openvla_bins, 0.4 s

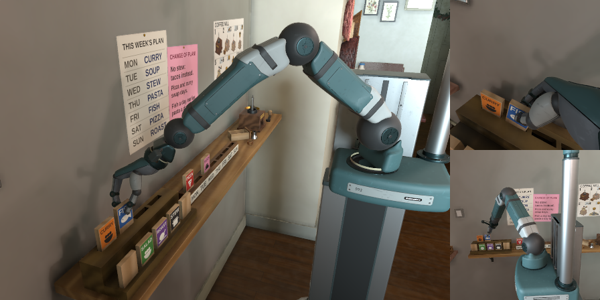R -256 146 866, -15 99 -3, -94 -14 32, 8, tips 15 35 124, 21 58 126, 4 58 126. Base. Camera 607, 0 -92 -39

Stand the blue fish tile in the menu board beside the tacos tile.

137 78 109 128 128 128 0 128 128 128 128 127 127 128 128 128 128 128 128
